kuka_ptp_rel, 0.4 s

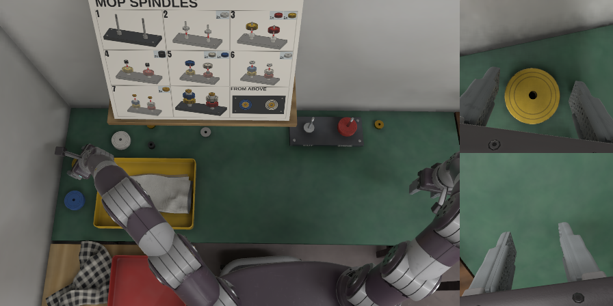R joints 42 19 4 117 0 40 -26, 318 -418 132, -1 0 -100, 26 96 0, 49. L joints 37 51 15 73 -67 16 -93, 517 597 27, 29 53 -80, 88 -48 0, 78. Torso joints 635. Base. Camera 79 144 1287, 32 -2 -95, -8 -100 -1

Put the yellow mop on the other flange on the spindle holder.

L: PTP_REL {A1 -0.02, A2 0.14, A3 1.05, A4 -0.76, A5 -1.43, A6 -0.14, A7 1.50}
